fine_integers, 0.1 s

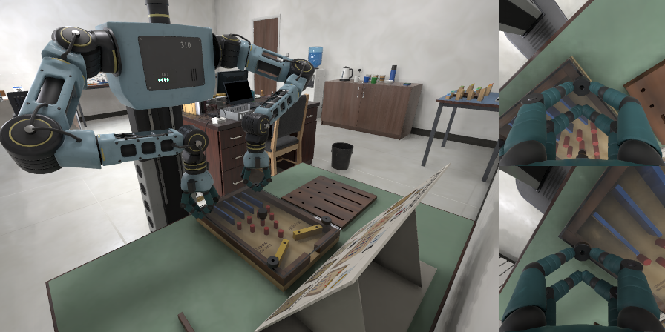R 316 -82 843, 0 0 -100, 77 64 0, 18, tips 19 -16 130, 19 18 131, -19 5 126, -19 -5 126. L 319 140 841, 0 0 -100, 62 79 0, 18, tips 19 17 130, 19 -18 131, -19 -4 126, -19 6 126. Base. Camera 859 -374 1256, -68 61 -41, 67 74 -2
31629,-8159,84285,13322,28406,1,1839,1899,-1642,12987,1857,1817,13052,-1857,511,12611,-1857,-513,12591,31883,14028,84131,10281,29653,17,1830,1911,1682,13003,1857,-1768,13066,-1857,-435,12599,-1857,584,12618,0,0,0

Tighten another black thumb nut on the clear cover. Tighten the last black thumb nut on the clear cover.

31201,-8438,84347,17494,26054,-28,386,1802,556,11987,1957,-1687,11051,-1857,-1453,11400,-1857,1368,11325,31537,13570,84225,14672,27750,-5,352,1866,-602,11911,1857,1699,11080,-1857,1522,11386,-1857,-1471,11331,-11,5,0
